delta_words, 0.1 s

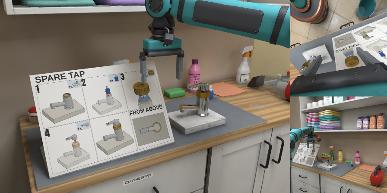R 53 237 812, 0 100 0, -93 0 -36, 110. Base. Camera 486, 0 35 94, 100 0 0

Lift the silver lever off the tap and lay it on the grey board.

R right 34 up 2 away 31 cw 15 B500500500
